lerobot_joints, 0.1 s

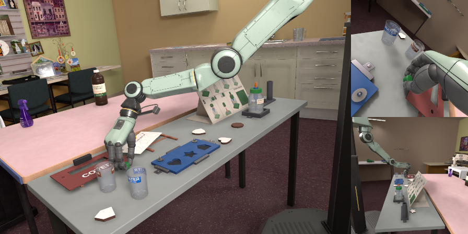R joints 3 41 41 36 -68 -74, 749 88 22, 0 0 -100, 48 88 0, 14, tips 20 40 149, 31 74 150, 8 73 150, -13 49 71. Torso joints 607. Base. Camera 480 940 458, 9 -95 -31, -99 -6 -9
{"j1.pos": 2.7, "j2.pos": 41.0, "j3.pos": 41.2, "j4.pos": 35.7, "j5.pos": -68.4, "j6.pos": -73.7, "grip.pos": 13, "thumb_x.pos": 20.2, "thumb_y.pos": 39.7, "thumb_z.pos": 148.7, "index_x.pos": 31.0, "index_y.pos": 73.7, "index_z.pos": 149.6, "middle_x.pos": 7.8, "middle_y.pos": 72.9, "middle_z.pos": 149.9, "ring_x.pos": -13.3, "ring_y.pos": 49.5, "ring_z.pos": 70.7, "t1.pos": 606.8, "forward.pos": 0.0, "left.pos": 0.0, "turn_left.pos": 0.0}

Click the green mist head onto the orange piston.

{"j1.pos": 3.3, "j2.pos": 37.9, "j3.pos": 49.1, "j4.pos": 34.5, "j5.pos": -71.8, "j6.pos": -70.0, "grip.pos": 0, "thumb_x.pos": 21.1, "thumb_y.pos": 54.0, "thumb_z.pos": 144.5, "index_x.pos": 29.9, "index_y.pos": 67.5, "index_z.pos": 147.6, "middle_x.pos": 7.3, "middle_y.pos": 65.1, "middle_z.pos": 146.9, "ring_x.pos": -13.3, "ring_y.pos": 50.3, "ring_z.pos": 68.1, "t1.pos": 606.7, "forward.pos": 0.0, "left.pos": 0.0, "turn_left.pos": 0.0}
